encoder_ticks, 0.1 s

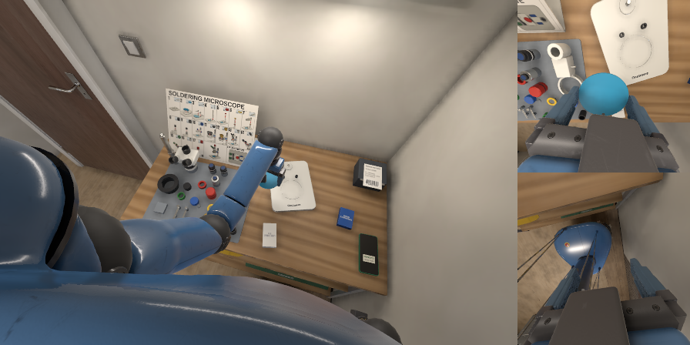R joints 8 -53 136 0 -80 -8, 138 -223 160, 5 0 -100, 0 -100 0, 94. L joints -12 18 84 0 -102 3, 534 119 180, -1 0 -100, -16 -99 0, 88. Torso joints 845. Base. Camera 98 18 955, 49 16 -86, 30 -95 0
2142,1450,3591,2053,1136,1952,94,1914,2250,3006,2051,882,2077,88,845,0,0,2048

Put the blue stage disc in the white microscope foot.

2134,1447,3592,2052,1139,1960,94,1914,2247,3010,2051,881,2076,79,845,26,-11,2061
